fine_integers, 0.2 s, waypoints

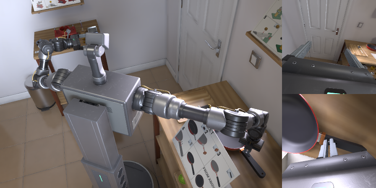R 188 -757 925, 0 0 -100, -25 -97 0, 8. L 495 348 1241, 67 -72 -15, -74 -66 -12, 110. Base. Camera -673 -568 2162, 63 31 -71, 37 -92 -7
18789,-75669,92463,-31134,4035,-9,770,49467,34834,124149,18691,-9455,16869,11000,0,0,0

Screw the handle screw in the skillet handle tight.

18794,-75676,92448,-29134,11703,-16,44,49495,34845,124135,18693,-9451,16871,11000,1,1,3
